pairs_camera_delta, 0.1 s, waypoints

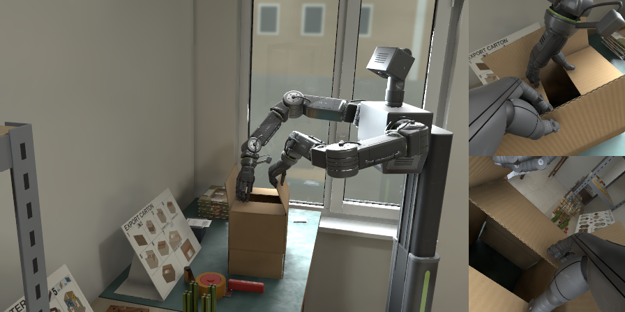R 56 159 1827, -2 96 26, -22 25 -94, 81, tips 11 -15 100, 18 89 104, 3 91 105, -10 90 102, -24 88 86. L 174 106 1756, 20 84 51, 98 -15 -13, 0, tips 13 -32 105, 18 -43 104, 4 -44 105, -11 -43 103, -24 -45 92. Base. Camera 1714, 2 -96 -26

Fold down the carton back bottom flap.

R: position x=+1 y=-35 z=-10 rotation rx=-0.2 ry=-0.4 rz=-0.3 thumb thumb_x=+2 thumb_y=+3 thumb_z=+2 index index_x=+0 index_y=+0 index_z=+0 middle middle_x=+0 middle_y=+0 middle_z=+0 little little_x=+0 little_y=+0 little_z=+0 | L: position x=-17 y=+12 z=+6 rotation rx=-2.0 ry=-0.5 rz=-6.6 thumb thumb_x=+2 thumb_y=-23 thumb_z=-9 index index_x=-1 index_y=+5 index_z=-2 middle middle_x=+0 middle_y=+3 middle_z=-1 ring ring_x=+1 ring_y=+4 ring_z=-1 little little_x=+1 little_y=+3 little_z=-1 | base forward=+0 left=+0 turn_left=+0.0
